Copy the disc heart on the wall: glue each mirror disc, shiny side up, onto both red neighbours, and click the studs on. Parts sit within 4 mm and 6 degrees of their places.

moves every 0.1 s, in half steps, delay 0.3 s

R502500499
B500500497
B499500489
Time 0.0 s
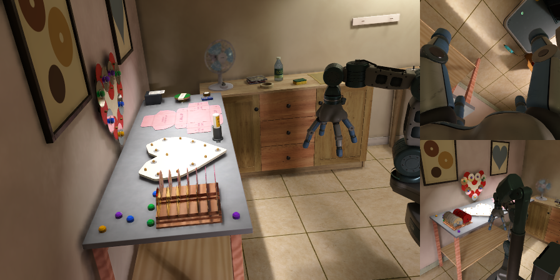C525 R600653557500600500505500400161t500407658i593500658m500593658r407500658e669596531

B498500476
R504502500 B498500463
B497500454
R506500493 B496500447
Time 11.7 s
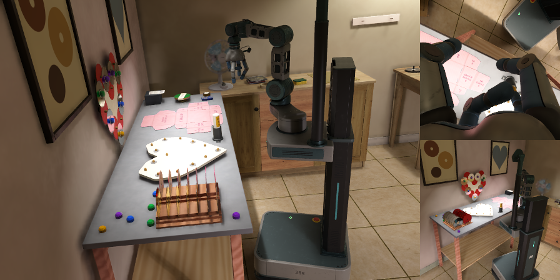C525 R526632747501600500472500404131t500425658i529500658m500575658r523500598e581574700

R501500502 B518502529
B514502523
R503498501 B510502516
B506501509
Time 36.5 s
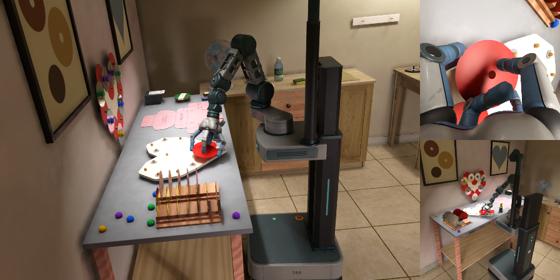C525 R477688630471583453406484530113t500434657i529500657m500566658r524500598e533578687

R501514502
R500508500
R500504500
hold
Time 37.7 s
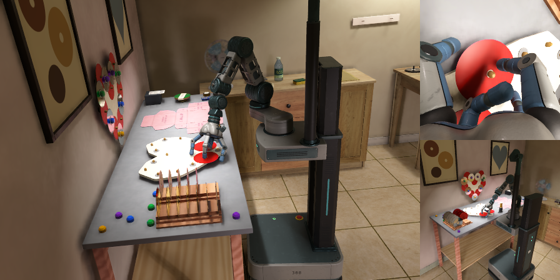C525 R477694630471585456406483530129t500424656i529500657m500572657r524500598e529579684

hold
hold
R508482498e526496512
R518460496501500502500e550490521
R526434485503496505500e566482526
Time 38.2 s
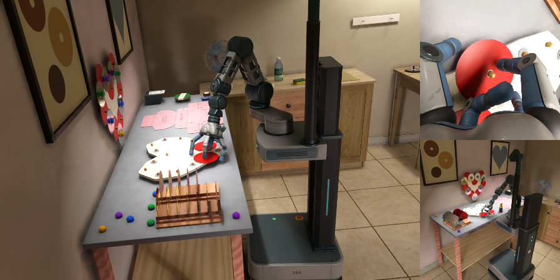C525 R477694630471585456406483530130t500425657i529500657m500574657r524500598e529579684

R528420471504492509500
R518424449510480522500
R509434429519468535500
R503442417522462542500
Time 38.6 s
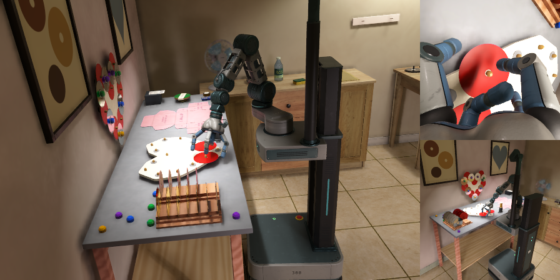C525 R480686629470585456406481529130t500425657i529500657m500574657r524500598e538577687

R499446414521462543500
R499454414521462543500
R500466411523464544500e467502449
R499480410525466543500e457504428
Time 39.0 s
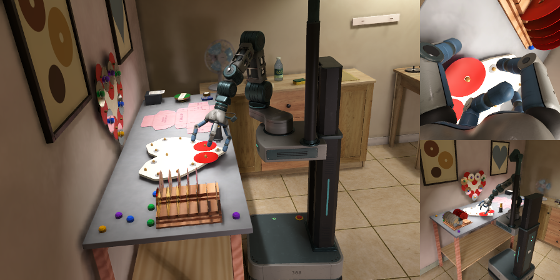C525 R483671615460582459409458506130t500425657i529500657m500574657r524500598e544575689

R496494409528466544500
R498510408531468543500
R500524407533470542500
R499536405534472544500
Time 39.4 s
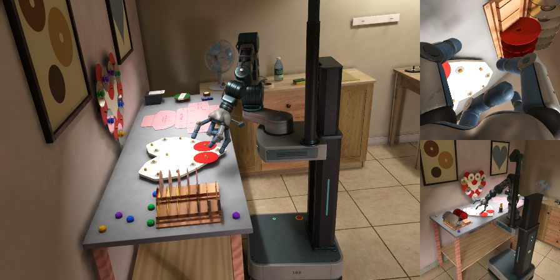C525 R482663596446574459429434474130t500425657i529500657m500574657r524500598e537575678

R496542407534472544500
R487548413534472544500
R476554425535474541500
R466556447532478536500
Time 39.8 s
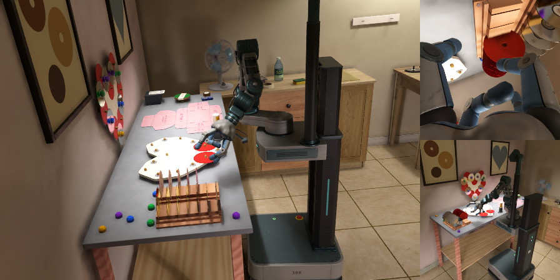C525 R481666579436566462457427447130t500425657i529500657m500574657r524500598e535580652

R464550466526484527500
R467538482517490516500
R472530491508496507500
R473522499
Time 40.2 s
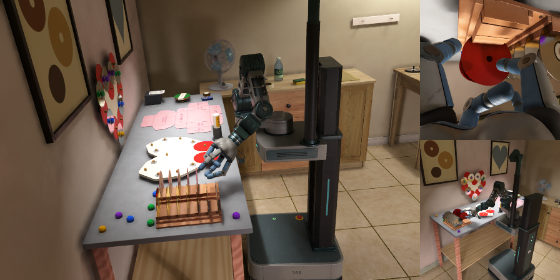C525 R478676561425554463491436424130t500425657i529500657m500574657r524500598e536592626

R479518501
R486510502
hold
hold
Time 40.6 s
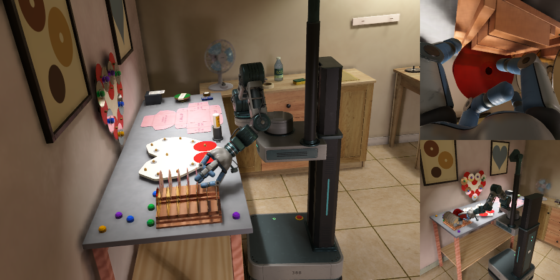C525 R471683558421550464503444417130t500425657i529500657m500574657r524500598e534598619

hold
hold
R498502501
R497502499
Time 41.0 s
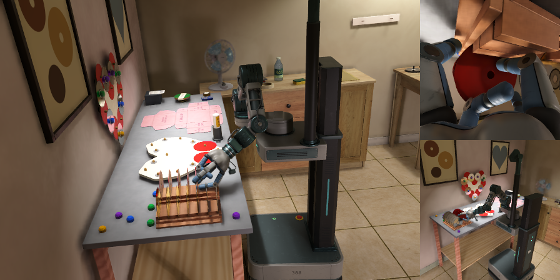C525 R469684558421550464503444417130t500425657i529500657m500574657r524500598e533598618

R497500499
hold
hold
Rt500508500m500493501
hold
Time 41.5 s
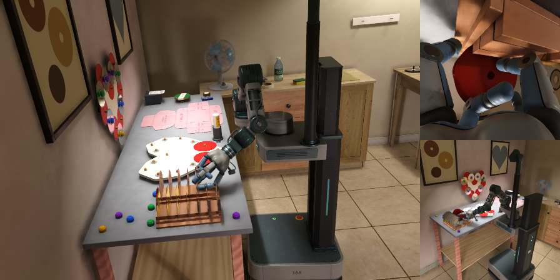C525 R468685558421550464502444417130t500425657i529500657m500574657r524500598e533599618

Rm500493501
Rm500495500
Rt500501500m500496500
Rt500502500m500495500
Rm500494500
